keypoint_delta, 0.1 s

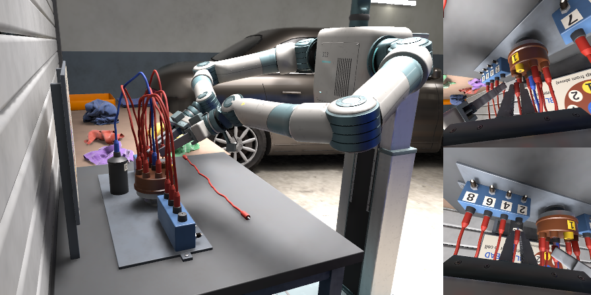R -227 341 1110, -71 54 -45, 54 0 -84, 14. L -164 312 1024, -81 53 25, -29 0 -96, 14. Base. Camera 471, 1 28 96, 100 -2 0

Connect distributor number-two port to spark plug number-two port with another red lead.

R501504500507500488492500512 L501504502504499513495499486 B500500500
